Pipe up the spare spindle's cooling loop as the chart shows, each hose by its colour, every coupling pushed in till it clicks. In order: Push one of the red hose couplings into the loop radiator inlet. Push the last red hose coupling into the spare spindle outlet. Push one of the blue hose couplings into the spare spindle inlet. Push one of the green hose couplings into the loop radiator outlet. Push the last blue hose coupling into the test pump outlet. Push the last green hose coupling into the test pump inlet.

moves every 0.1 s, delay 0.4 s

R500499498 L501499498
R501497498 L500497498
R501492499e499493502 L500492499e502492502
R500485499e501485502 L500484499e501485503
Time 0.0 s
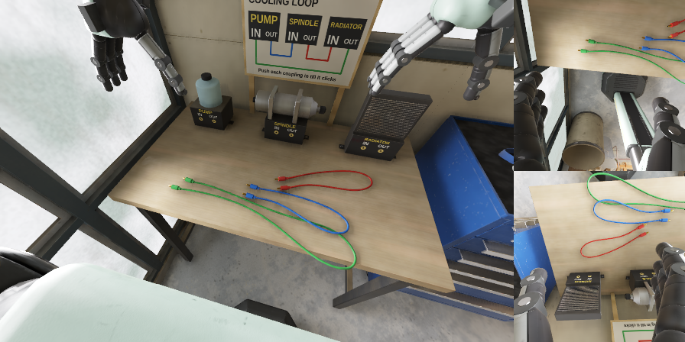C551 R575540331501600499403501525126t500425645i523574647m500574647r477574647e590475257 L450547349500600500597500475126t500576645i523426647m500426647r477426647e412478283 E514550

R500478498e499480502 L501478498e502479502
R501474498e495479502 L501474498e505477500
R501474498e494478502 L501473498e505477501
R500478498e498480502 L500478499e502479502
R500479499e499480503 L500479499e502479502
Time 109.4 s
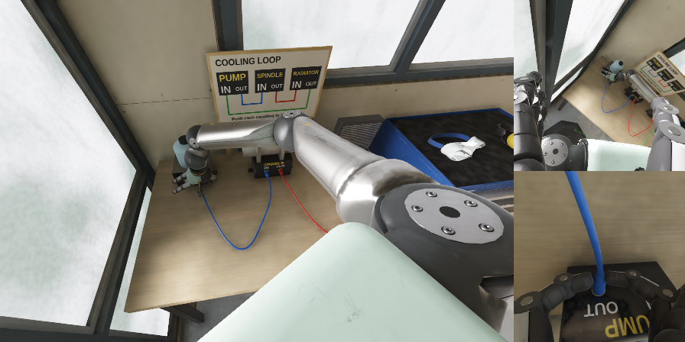C549 R446668380482595526405489472012t500483628i523605627m500514631r477602630e529574350 L439485225470562573570462561126t500576645i523426647m500426647r477426647e450504126 E464549

hold
Rm500499500
hold
R501498498
R503492493
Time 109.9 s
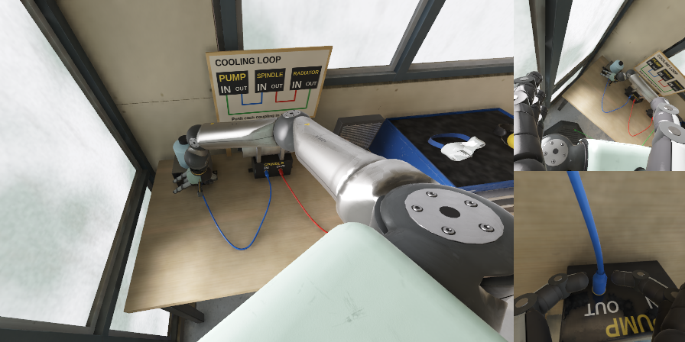C549 R446668380482595527405489472024t500479629i523603629m500520631r477601630e529574350 L439485225470562573570462561126t500576645i523426647m500426647r477426647e450504126 E464549

R505485487500499500500
R506481484499496500500
R507480482497492499500
R510479478495486497500
R515478472494479496500
R523482464493473494500e518485506
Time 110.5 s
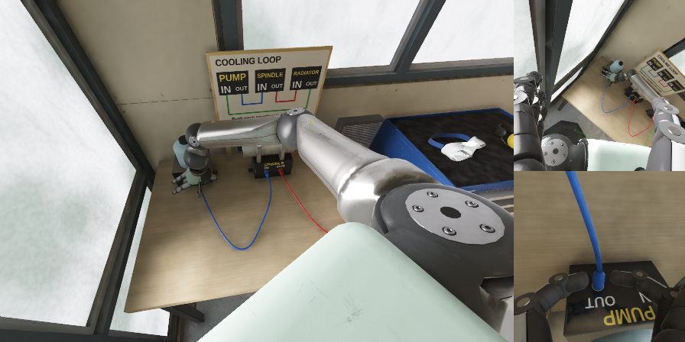C549 R448663376481595526405489469023t500479629i523603629m500520631r477601630e533572351 L439485225470562573570462561126t500576645i523426647m500426647r477426647e451504126 E464549

R532488457492468492500e517483506
R537493453493465490500e513479505
R540497450493463488500e504474504
R540498449494463487500e496470502
R541500448496462487500e487466501 Le499500500
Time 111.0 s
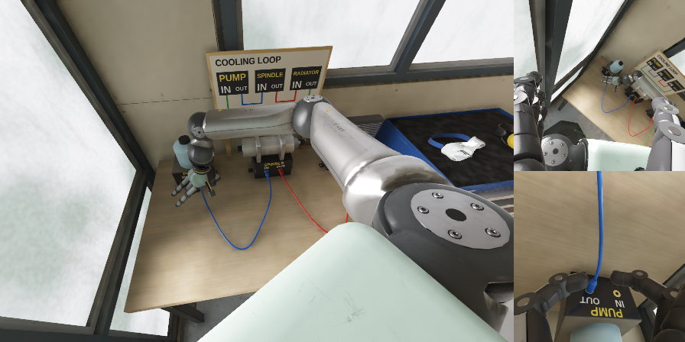C549 R458653358483598507425492434023t500479629i523603629m500520631r477601630e542565354 L439485225470562573570462561126t500576645i523426647m500426647r477426647e451504126 E464549

R540499448498462487500e479467498
R542500448500463486500e472475496
R541498449502464487500e460474490
R538499452503466488500e454479487
R534500458504470489500e453487485
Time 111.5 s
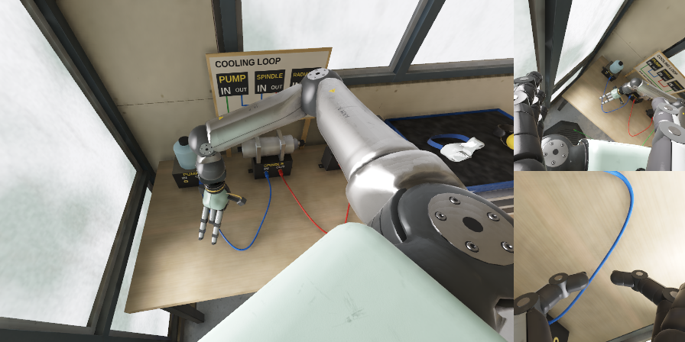C549 R480652331506600495484496401023t500479629i523603629m500520631r477601630e539549355 L439485225470562573570462561126t500576645i523426647m500426647r477426647e451504126 E464549

R528499466504476492500e454488481
R521500474503483494500e463495483
R517499480502489496500e475502488
R514500484500495498500e486504493
R512500487
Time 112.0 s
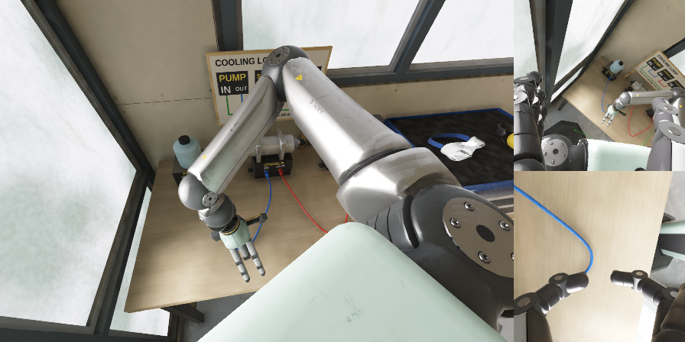C549 R500652309524596511541500409023t500479629i523603629m500520631r477601630e516539349 L439485225470562573570462561126t500576645i523426647m500426647r477426647e450504127 E464549

R508500492500500500500
hold
hold
hold
hold
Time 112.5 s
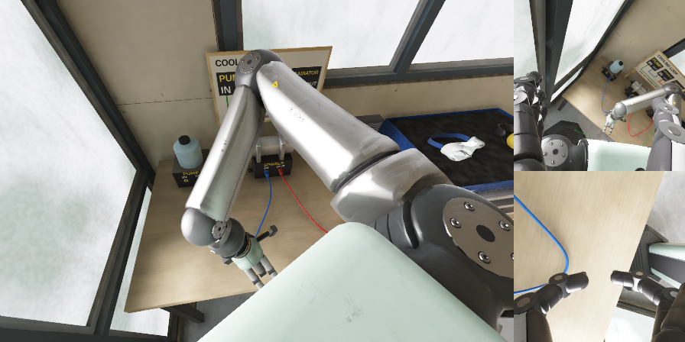C549 R506652301526595515550500414023t500479629i523603629m500520631r477601630e508541344 L439485225470562573570462561126t500576645i523426647m500426647r477426647e450504127 E464549

B497501500
B489502500
B477505500
B465508500
B455510500
B446512499
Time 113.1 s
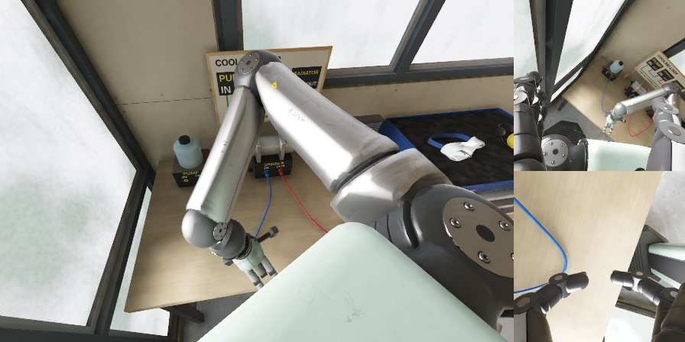C549 R506652300527595515550500414023t500479629i523603629m500520631r477601630e509541343 L439485225470562573570462561126t500576645i523426647m500426647r477426647e451504125 E464549

B441513499
B438514500
B438513500
B441513499
B446512499
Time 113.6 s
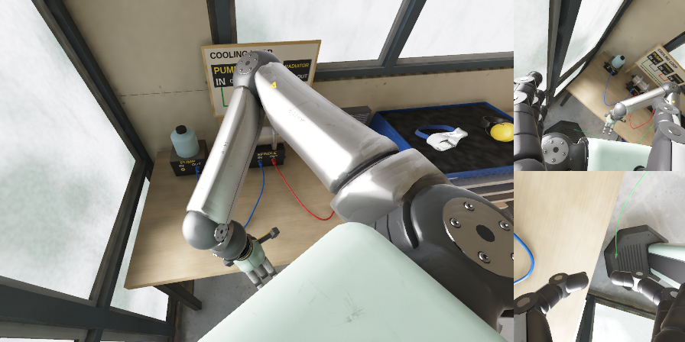C549 R507652300526595516551500414023t500479629i523603629m500520631r477601630e509541341 L440485224470561573570462561126t500576645i523426647m500426647r477426647e452504123 E464549

B453510500
B462508500
B473506500
B485504500
hold
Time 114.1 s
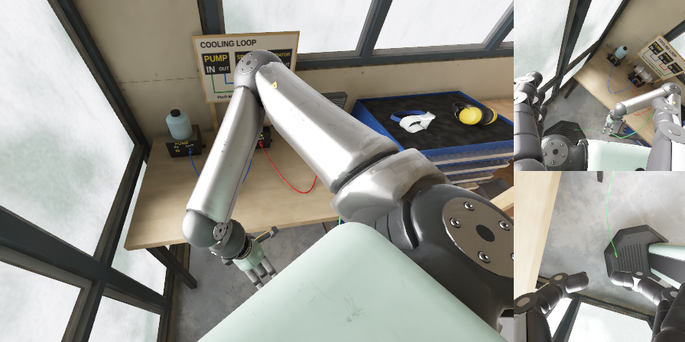C549 R506652301526595516550500414023t500479629i523603629m500520631r477601630e509541343 L439485225470561573570462560126t500576645i523426647m500426647r477426647e451504125 E464549

hold
hold
hold
hold
hold
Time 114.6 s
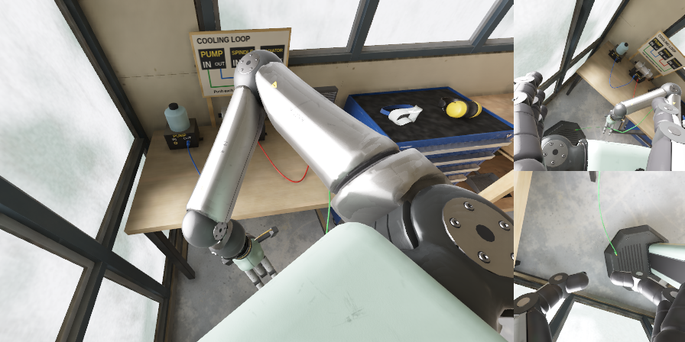C549 R506652301526595516550500414023t500479629i523603629m500520631r477601630e508541346 L439485225470561573570462560126t500576645i523426647m500426647r477426647e450504128 E464549

hold
hold
hold
hold
hold
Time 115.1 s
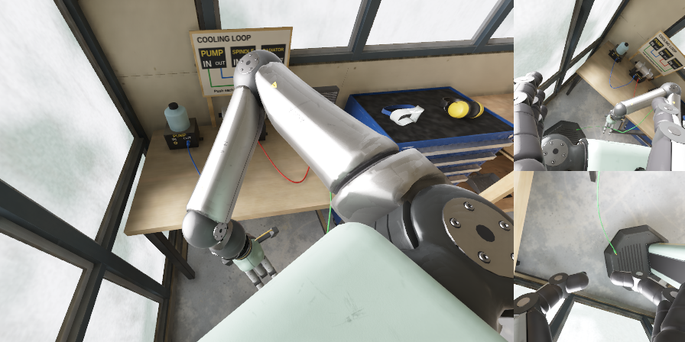C549 R506652301526595516551500414023t500479629i523603629m500520631r477601630e508541345 L439485225470562573570462561126t500576645i523426647m500426647r477426647e450504127 E464549

hold
hold
hold
hold
hold
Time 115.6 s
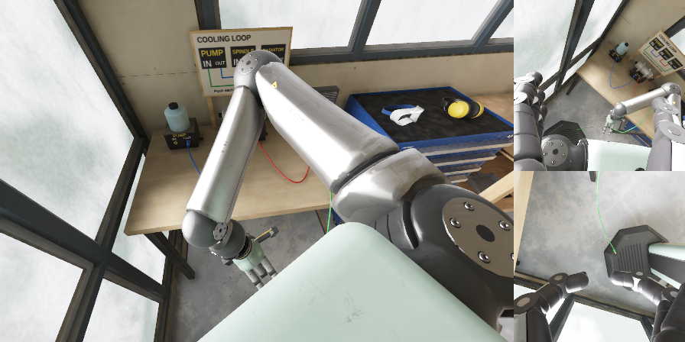C549 R506652301526595515550500414023t500479629i523603629m500520631r477601630e508541344 L439485225470562573570462561126t500576645i523426647m500426647r477426647e450504126 E464549

hold
hold
hold
hold
hold
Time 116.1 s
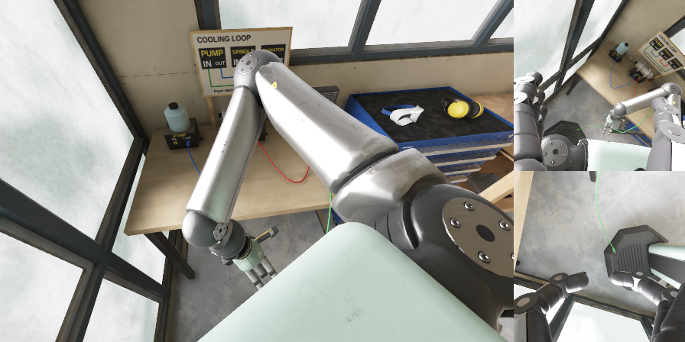C549 R506652301526595515550500414023t500479629i523603629m500520631r477601630e508541344 L439485225470562573570462561126t500576645i523426647m500426647r477426647e450504127 E464549

hold
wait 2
B498496500
B493486500
B485472500
B479461500
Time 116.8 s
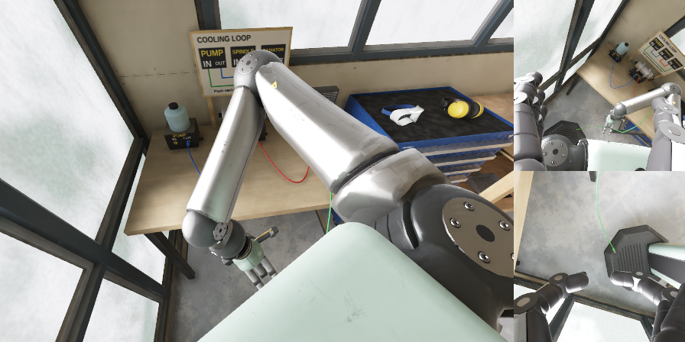C549 R506652301526595515550500414023t500479629i523603629m500520631r477601630e508541345 L439485225470562573570462561126t500576645i523426647m500426647r477426647e450504127 E464549

B476454500
B477454500
B481461500
B487474500
B494489500
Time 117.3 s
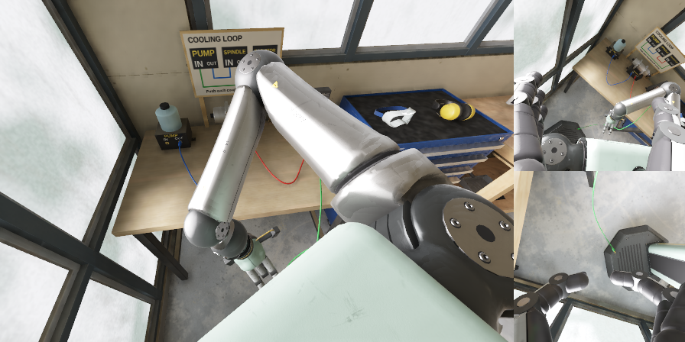C549 R507652301526595515550500414023t500479629i523603629m500520631r477601630e510541345 L441485225470562573570462560126t500576645i523426647m500426647r477426647e452504127 E464549

hold
hold
hold
hold
hold
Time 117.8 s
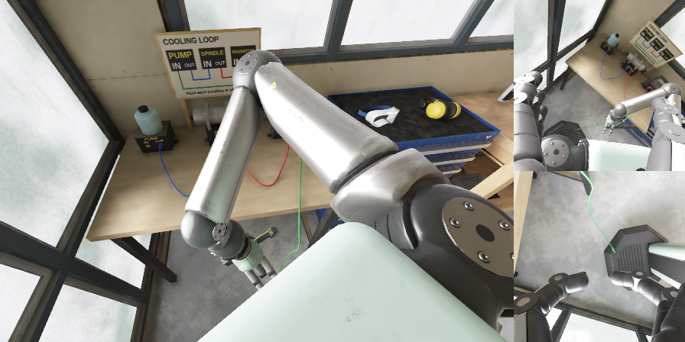C549 R505652300526595516551500414023t500479629i523603629m500520631r477601630e506541344 L438485224470562573570462561126t500576645i523426647m500426647r477426647e449504126 E464549

hold
hold
hold
hold
hold
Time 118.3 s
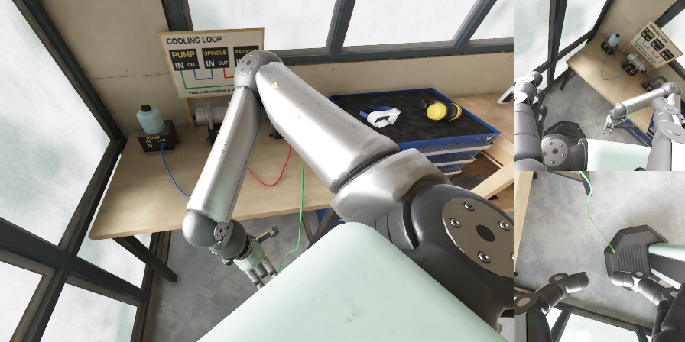C549 R506652301526595515550500414023t500479629i523603629m500520631r477601630e507541344 L439485225470562573570462561126t500576645i523426647m500426647r477426647e450504126 E464549

hold
hold
hold
hold
hold
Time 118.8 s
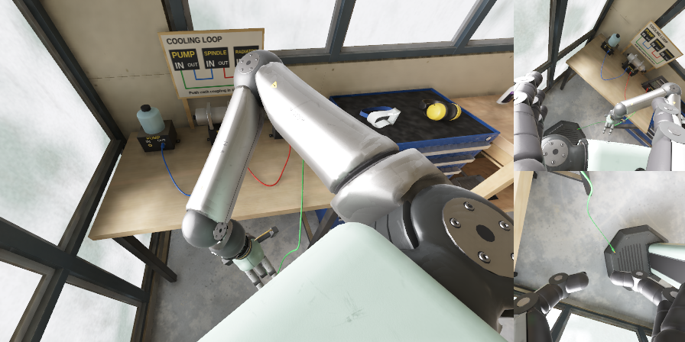C549 R506652301527595515550500414023t500479629i523603629m500520631r477601630e508541345 L439485225470562573570462561126t500576645i523426647m500426647r477426647e450504127 E464549

hold
hold
Rt500499501i500499501m500501501r500501499
Rt500490509i500493505m500509508r500496503
Rt500473517i500484512m500529517r500489508
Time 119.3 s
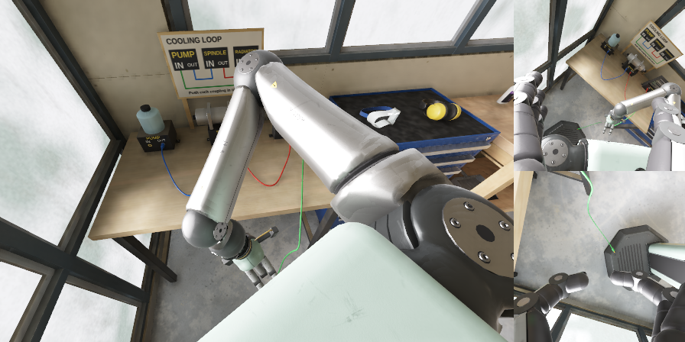C549 R506652301526595515550500414023t500479629i523603629m500520631r477601630e508541345 L439485225470562573570462561126t500576645i523426647m500426647r477426647e450504127 E464549

Rt500459516i500476515m500544515r500483512
Rt500459508i500478512m500539507r500480510
Rt500470500i500485507
Rt500482497m500512498
hold
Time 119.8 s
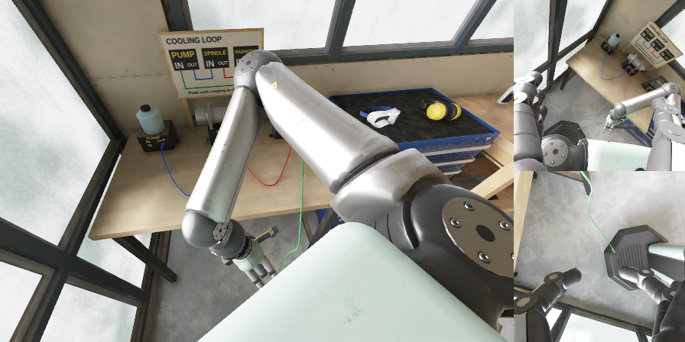C549 R506652301526595515550500414073t500456645i523589639m500547647r477588641e508541345 L439485225470562573570462561126t500576645i523426647m500426647r477426647e450504127 E464549

Rm500504499
R502503499t500502499i500496500m500498499r500497500
R503512499500498501500t500506500i500492501m500493500r500493501
R505522499499496502500t500509500i500490500m500491500r500491500
R507532499498495503500t500510500i500490500m500490500r500490500
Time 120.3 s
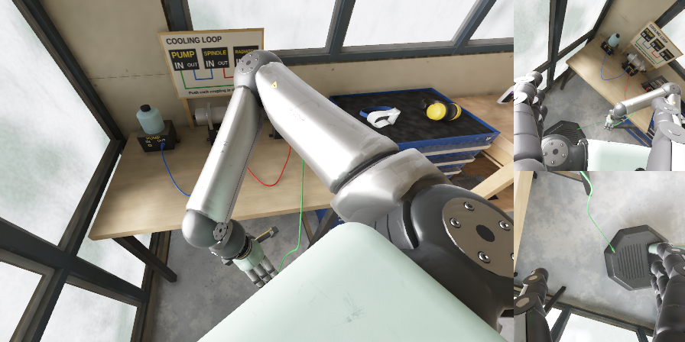C549 R506652301526595515550500414126t500425645i523574646m500573647r477574646e508541345 L439485225470562573570462561126t500576645i523426647m500426647r477426647e450504127 E464549

R508541498498495503500t500509500i500490500m500490500r500490500
R509550497498493504500t500508500i500490500m500489500r500489500
R510556497497491505500t500506500i500489500m500489500r500489500e523555504
R511560497497491505500t500506500i500489500m500489500r500489500e544566507
R512562497497491505500t500507500i500489500m500489500r500489500e559570503
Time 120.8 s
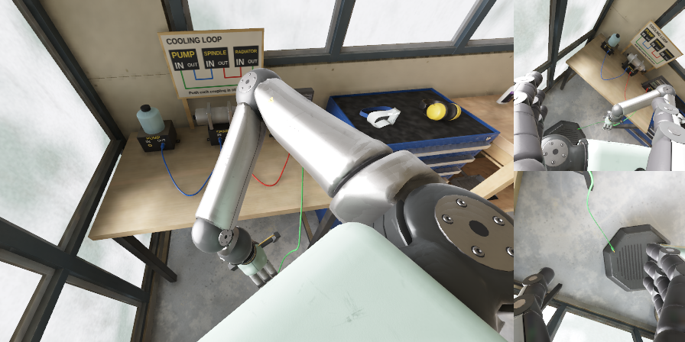C549 R508666300523596515556500417105t500437645i523560647m500560647r477561647e509553346 L439485225470562573570462561126t500576645i523426647m500426647r477426647e450504127 E464549

R512562498497491505500t500508499i500489500m500489500r500489500e565564496
R512562498497491505500t500509499i500488500m500489500r500489500e566555490
R512562498496491505500t500509500i500488500m500488500r500488500e559544485
R511562499496490505500t500510500i500488500m500488500r500488500e546534482
R510561499496490505500t500510500i500495500m500495500r500490500e530528481
